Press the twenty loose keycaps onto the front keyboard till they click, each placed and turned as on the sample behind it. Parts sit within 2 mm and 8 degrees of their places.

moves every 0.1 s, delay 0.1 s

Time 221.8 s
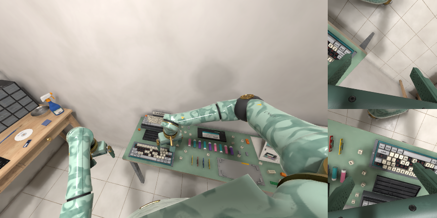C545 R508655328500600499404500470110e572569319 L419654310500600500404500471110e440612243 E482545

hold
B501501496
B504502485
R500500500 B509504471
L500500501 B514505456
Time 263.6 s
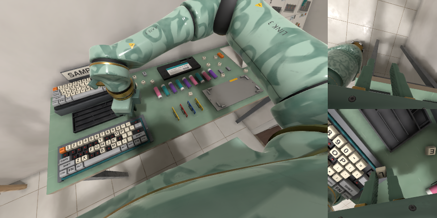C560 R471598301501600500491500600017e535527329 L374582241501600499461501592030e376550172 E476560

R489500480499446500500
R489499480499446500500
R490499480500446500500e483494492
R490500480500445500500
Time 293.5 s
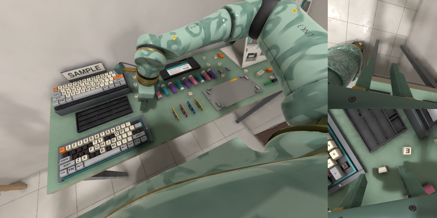C560 R478599315482598497490501600060e557529332 L373582241501600499461501592030e376550172 E476560

R500498499501500490500
R500499500
hold
hold
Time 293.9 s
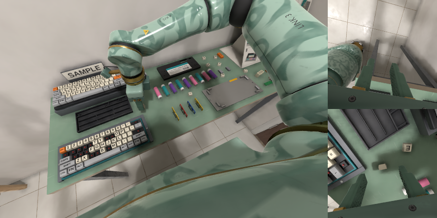C560 R478598315501600499491501600060e546524331 L374582241501600499461501592030e376550172 E476560

R500500499500509499460
R500499499500520498460
R499499499500532496460
R499499499499542495480
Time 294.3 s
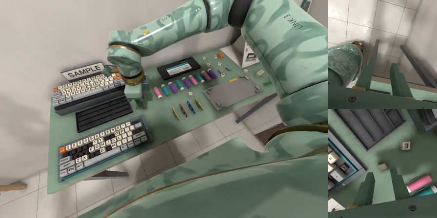C560 R478598315503600499510501600006e544525331 L374582241501600499461501592030e376550172 E476560

R499499499498548495500
R499499499497552495500
R498499498496553496500
R498499498496553496500e504511501
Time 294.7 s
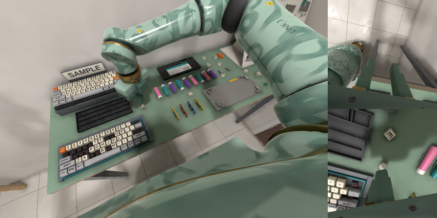C560 R477598315507600493565500576000e543528331 L373582241501600499461501592030e376550172 E476560

R499500499495553497500
R499500499494553498500
R499501499494553500500
R499501500495553501500
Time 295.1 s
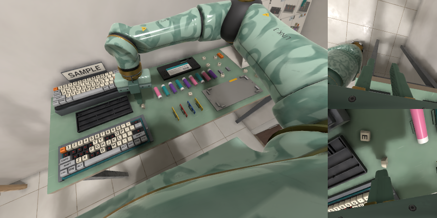C560 R476598314501598481600499501000e548537332 L373582241501600499461501592030e376550172 E476560

R500501500495553502500
R500501499495552503500
R500501499495549503500
R500501500496544503500
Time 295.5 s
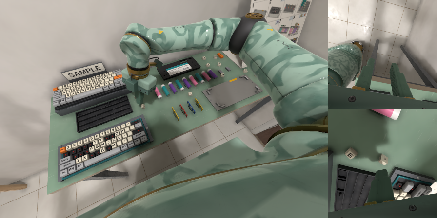C560 R476598314485597480579500439000e556544331 L373582241501600499461501592030e376550172 E476560

R501501500498532503500
R500501499499519502500
R500500499499509501500
hold
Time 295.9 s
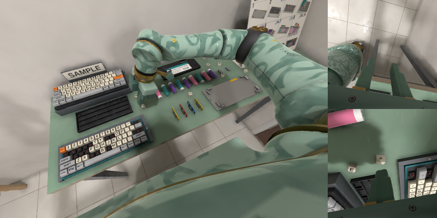C560 R476599314473595487542499409000e562549330 L373582241501600499461501592030e376550172 E476560

hold
R501509499
R501518499
R500516500
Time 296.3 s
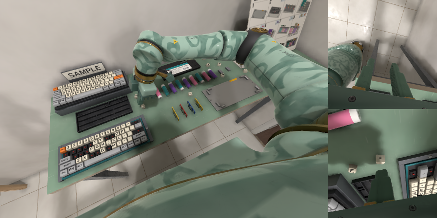C560 R476601314472595487540499408000e563552330 L373582241501600499461501592030e376550173 E476560

R501508500
R505502500
R510502501
R512502501
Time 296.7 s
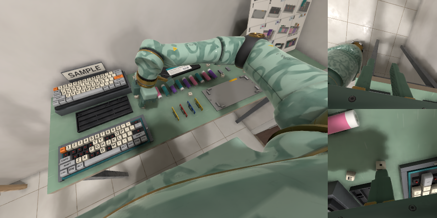C560 R477604314472595487540499408000e565553329 L373582241501600499461501592030e376550173 E476560

R512502501
R508502501
R503499500500500500520
R498488499
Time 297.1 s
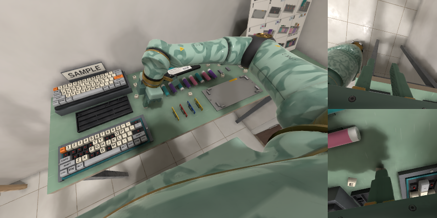C560 R481605314472595487540499408000e568553329 L373582241501600499461501592030e376550173 E476560

R495478499
R495480499
hold
hold
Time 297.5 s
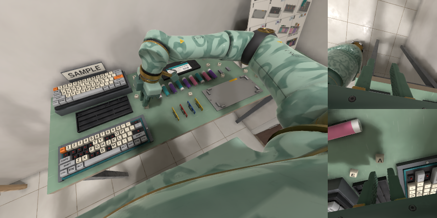C560 R479598314472595487540499408020e566550330 L373582241501600499461501592030e376550173 E476560

hold
hold
hold
R501498500501491498503
R503498499503480496500e490484504
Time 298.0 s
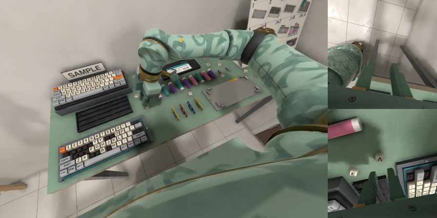C560 R479598314473595486544499410022e566549330 L373582241501600499461501592030e376550172 E476560

R504499499505467494500
R505502498507458492500
R505507499510452492500
R504511499511449494500
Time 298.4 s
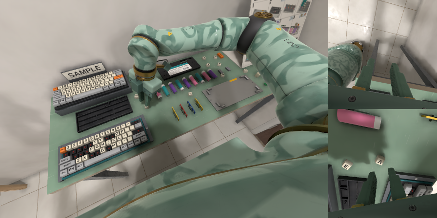C560 R481599314491599486585500447023e557540332 L373582241501600499461501592030e376550172 E476560

R502511500511451496500
R501509500510457498500
R501507499508469499500
R500505499505481500500
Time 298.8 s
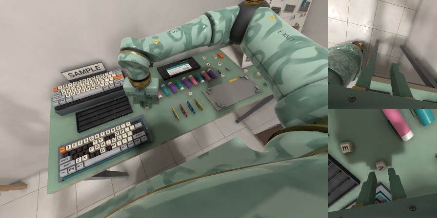C560 R482604314501600497600499505023e550534332 L373582241501600499461501592030e376550172 E476560

R500502500502491500500
hold
hold
hold
R501508499
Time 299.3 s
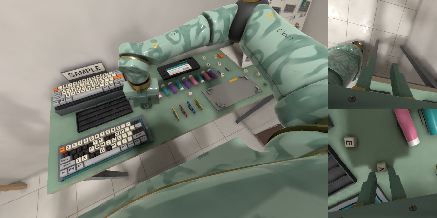C560 R482604314501600499599499513023e550534332 L373582241501600499461501592030e376550172 E476560

R501516499
R500514500
R500507500
hold
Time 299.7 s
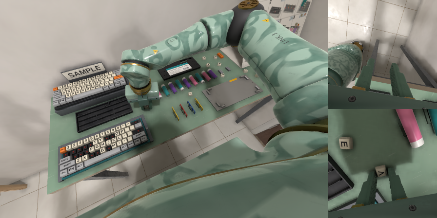C560 R482609314501600499599499513023e549537332 L373582241501600499461501592030e376550172 E476560

hold
hold
R500499500501500501491
hold
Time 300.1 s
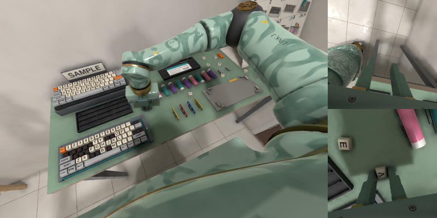C560 R482609314501600499599499513023e549537332 L373582241501600499461501592030e376550172 E476560

R500500499500500500500
hold
R501500500500500500495
R501500500
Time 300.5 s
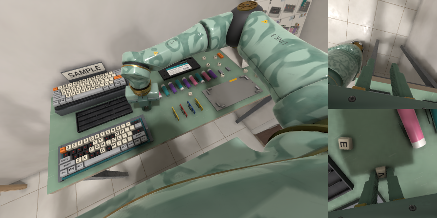C560 R482609314501600499599499513017e549537332 L373582241501600499461501592030e376550172 E476560

hold
hold
R499490498
R497481495500502500500
R489474486500510500500
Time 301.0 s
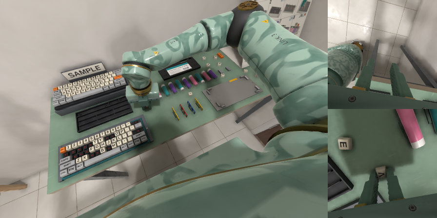C560 R482608314501600500599500513017e550536332 L373582241501600499461501592030e376550172 E476560

R480475475500520500500
R470482464500529500500
R464491456499534500500
R462497452499537500500
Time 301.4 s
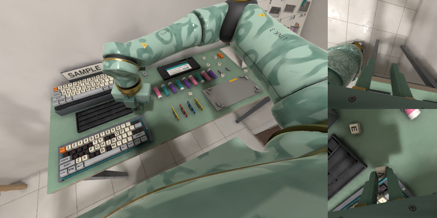C560 R474599304500600500599500487017e540534330 L373582241501600499461501592030e376550173 E476560

R461499451500538500500
R461500452500538501500
R462500453500537501500
R465501456500535501500
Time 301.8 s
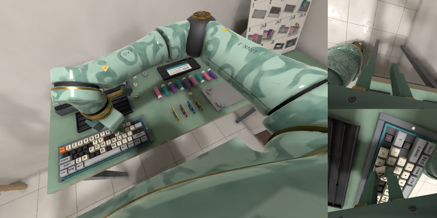C560 R455598283501600500574499433017e514541319 L373582241501600499461501592030e376550173 E476560

R469501461500531501500
R476503470500522501500
R484504480500514501500
R493504491
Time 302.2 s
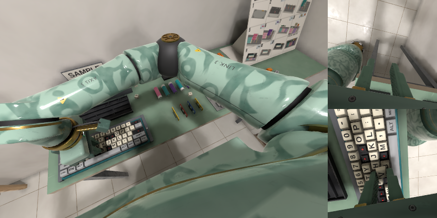C560 R443599268501600500543499410017e501545309 L374582241501600499461501592030e376550173 E476560

R498501498500502500500
R500500500
hold
hold
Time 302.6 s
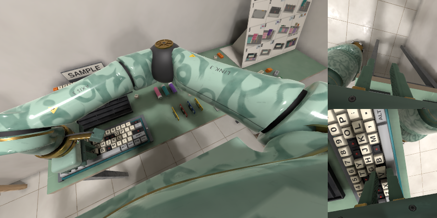C560 R442600267501600500540500408017e501545308 L373582241501600499461501592030e376550172 E476560

R501502500
R501504500
R500505500
R500504500500500500510
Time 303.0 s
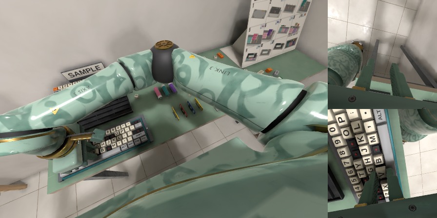C560 R442601267501600500540500408017e501546308 L373582241501600499461501592030e376550172 E476560

R500502500500499500505
R501500500
R503496501
R505493502500500501478
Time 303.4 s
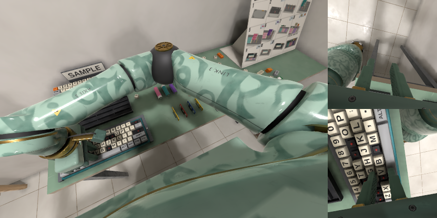C560 R442602267501600500541499409022e501547308 L373582241501600499461501592030e376550172 E476560

R504495502
R502500501
R501503500
R501505500
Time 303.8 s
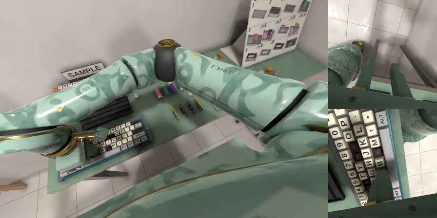C560 R443601267500600500541500409000e502546309 L373582241501600499461501592030e376550172 E476560

R501508500
R500511500
R500511500
hold
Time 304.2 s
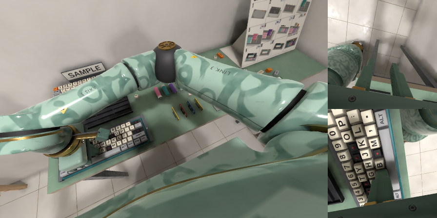C560 R443602268500600500541500409000e502547310 L373582241501600499461501592030e376550173 E476560

hold
R500503500
R502496501500500499523
R511491508500497499500
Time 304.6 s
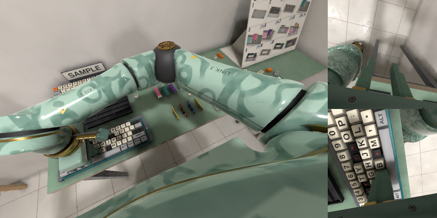C560 R444601267501600500541500409000e502546309 L374582241501600499460501592030e376550172 E476560

R523488517500492500500
R536491526500486501500
R544495533500483500500
R548498537500480499500
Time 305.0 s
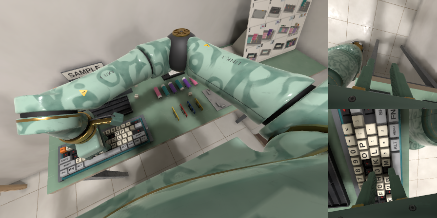C560 R457598277500600500555500417023e515543320 L373582241501600499461501592030e376550172 E476560

R550499537500478499500
R550500537500478500500
R550500537500478500500
R550500538500477499500
